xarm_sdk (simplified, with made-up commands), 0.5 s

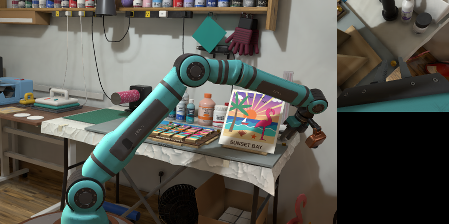R 912 -252 57, 6 56 -83, 99 -10 0, 30. Camera -438 -1140 440, 59 78 -19, 80 -60 5
arm.set_servo_cartesian([912.3, -252.0, 57.1, 179.9, -34.1, 84.1])
arm.set_gripper_position(232)

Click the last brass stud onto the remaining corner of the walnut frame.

arm.set_servo_cartesian([911.4, -250.4, 33.8, 180.0, -34.1, 84.0])
arm.set_gripper_position(162)
